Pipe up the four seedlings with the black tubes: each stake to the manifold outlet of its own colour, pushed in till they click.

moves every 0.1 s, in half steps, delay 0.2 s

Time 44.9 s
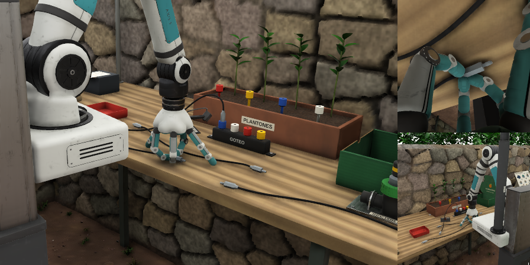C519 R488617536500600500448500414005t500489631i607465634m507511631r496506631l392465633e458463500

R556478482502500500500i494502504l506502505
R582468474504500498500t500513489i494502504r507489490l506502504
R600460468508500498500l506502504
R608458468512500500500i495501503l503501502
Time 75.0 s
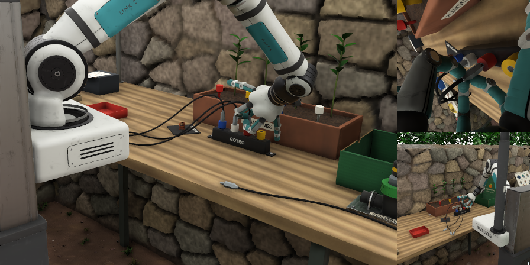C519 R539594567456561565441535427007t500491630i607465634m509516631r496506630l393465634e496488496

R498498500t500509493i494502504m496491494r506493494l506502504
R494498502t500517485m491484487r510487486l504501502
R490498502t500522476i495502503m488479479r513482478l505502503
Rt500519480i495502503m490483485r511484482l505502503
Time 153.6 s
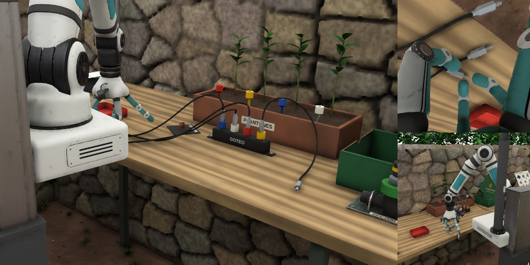C519 R440605572500600500448500585026t500479633i613463629m512517633r488517633l387463629e435463508

R486538496
R492530496
R496518496
R498510498
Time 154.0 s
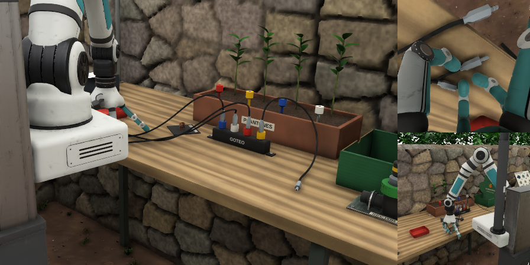C519 R436613571500600499448501585026t500479633i613463629m512517633r488517633l387463629e434466515

hold
hold
hold
Rt500504500m498497500r502498500
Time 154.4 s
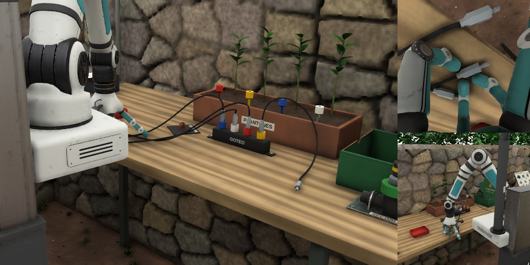C519 R436616571500600499448501585026t500479633i613463629m512517633r488517633l387463629e434468517

R500500496t500505500m497496500r503496500
R500502498t500505500m497496500
R500502498t500505500m497496500r503496500
Rt500505500m498496500r503496500
Rt500500501m499498500
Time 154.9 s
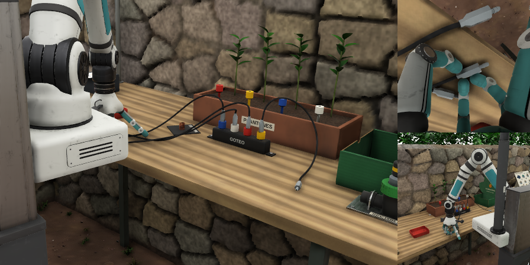C519 R436617571500600500448500585018t500483632i613463629m510514632r490514632l387463629e434468517

Rt500498500m501500500r503496500
Rt500498500r503496500
hold
Rr503496500
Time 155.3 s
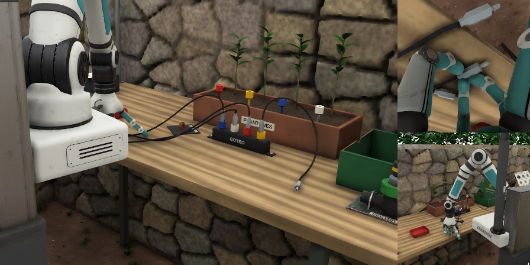C519 R436617571500600500448500585012t500486633i613463629m508512633r492510632l387463629e434468517

Rr500501500
Rt500506496i498500501m497496497r502497497l502501502
Rt500511492i496501504m493491493r505493493l505502504
Rt500514489i494502505m492488490r507490490l507502506
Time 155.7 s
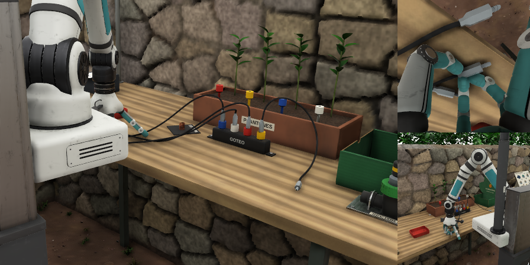C519 R436617571500600500448500585010t500485632i613463629m509512632r495506632l387463629e434468517

Rt500512491i494502505m493490492r507491491l506502505
Rt500509494i494502505m495493495r505493494l506502505
R500496498500502500500i494502505l506502505
R498492500500504502500t500509493i494502504m495493494l506502505
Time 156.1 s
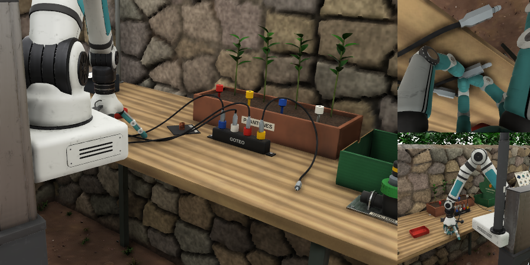C519 R436617571500600500448501585005t500488630i607465634m507510630r496505630l391465632e434468517

R496486506500506502500t500509493i494502504m495493494l506502505
R492480514500512500500i495502504l506502505
R486476524500522500500i494502504l506502504
R480474538500534500500i495502503l503501502
